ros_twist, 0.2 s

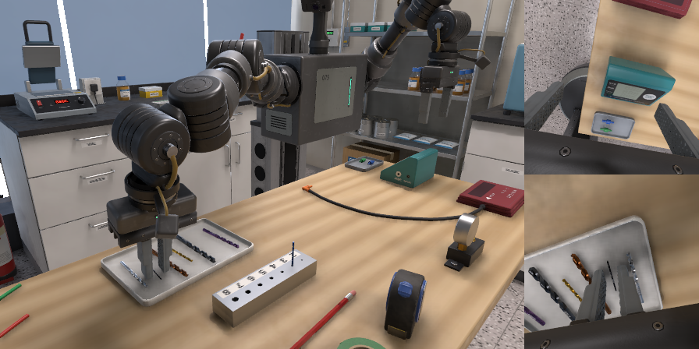R 402 -807 872, -17 2 -99, -7 -100 -1, 15. L 482 -65 1017, 0 0 -100, 0 -100 0, 110. Camera 850 -1012 1192, -68 65 -35, 69 73 1

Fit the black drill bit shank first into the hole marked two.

right_twist: {linear: {x: 0.002, y: 0.004, z: -0.017}, angular: {x: 0.00, y: 0.00, z: 0.00}}
right_gripper: {position: 0.012}
left_twist: {linear: {x: 0.000, y: 0.000, z: 0.000}, angular: {x: 0.00, y: 0.00, z: 0.00}}
left_gripper: {position: 0.110}
